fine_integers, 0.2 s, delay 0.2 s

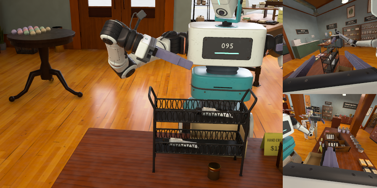R 537 -166 363, -3 93 -38, 100 3 0, 0. L 375 197 377, 48 -88 -7, -88 -48 1, 128. Camera 1506 -182 635, -92 -13 -36, -13 99 0
53712,-16581,36324,-14594,-15057,-9799,0,37468,19680,37693,16308,-9574,15107,12800

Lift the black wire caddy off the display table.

54460,-20566,34448,-13958,-14658,-10138,4000,37472,19657,37696,16311,-9576,15106,12800
